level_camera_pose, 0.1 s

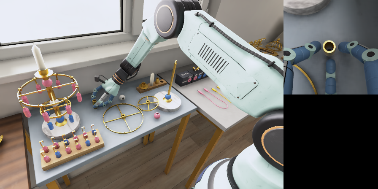R -184 545 600, -63 73 -28, -4 34 94, 31, tips 0 -27 148, 20 12 148, -18 10 147. Base. Camera 574, 4 62 78, 100 -7 0
R454636400437573472496534594031t500500500i500500500m500500500 B500500500

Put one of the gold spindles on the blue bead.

R456633401439573470495533594045t500496498i507504498m491505500
